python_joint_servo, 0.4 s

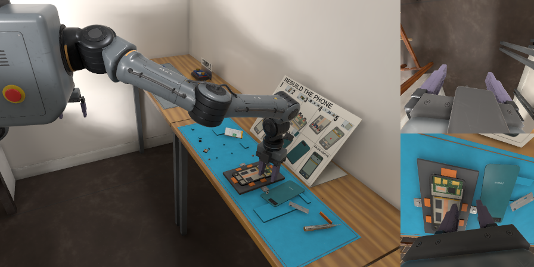R joints -64 50 63 60 -77 -14 -104, -35 -781 865, -5 -1 -100, -80 -60 4, 42. L joints 22 -7 -40 87 26 -110 15, 463 -23 894, 0 0 -100, 0 -100 0, 94. Torso joints 478. Base. Camera -787 -368 1572, 82 -17 -55, -18 -98 3
right.servo_j([-1.110, 0.874, 1.105, 1.049, -1.346, -0.247, -1.809])
right.gripper.move(0.042)
left.servo_j([0.377, -0.125, -0.707, 1.517, 0.462, -1.918, 0.265])
left.gripper.move(0.094)
torso.move(0.478)
base.move(0.000, 0.000, 0.000)

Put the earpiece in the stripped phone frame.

right.servo_j([-1.155, 0.744, 1.158, 1.129, -1.342, -0.317, -2.259])
right.gripper.move(0.018)
left.servo_j([0.378, -0.125, -0.707, 1.516, 0.462, -1.917, 0.265])
